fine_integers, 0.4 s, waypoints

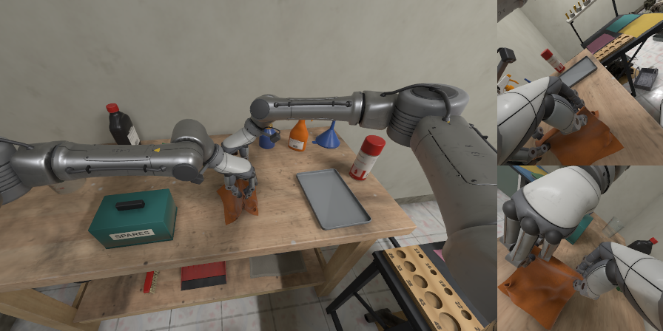R 641 -35 264, 0 2 -100, -7 100 2, 0, tips 18 46 132, 25 63 135, 7 62 134, -12 47 60. L 528 -44 266, 0 -2 -100, -8 100 -2, 1, tips 18 -45 132, 26 -62 135, 7 -62 134, -11 -46 61. Base. Head -8 42. Camera 140 -12 734, 73 -10 -67, -14 -99 0
64133,-3522,26350,1143,-31358,-370,0,1799,4612,13220,2545,6256,13487,684,6153,13430,-1150,4683,6043,52821,-4360,26552,-1215,31387,-376,132,1778,-4495,13236,2569,-6248,13497,684,-6245,13445,-1062,-4646,6066,0,0,0,-1382,7336

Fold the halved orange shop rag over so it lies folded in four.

64130,-2563,29394,1133,-31344,-383,0,1799,5731,12845,2360,5457,13209,585,5466,13141,-1153,4691,6045,52851,-3465,29596,-1218,31407,-361,0,1878,-5595,12836,2369,-5447,13199,654,-5696,13213,-1061,-4654,6068,18,2,-2,-1377,7334
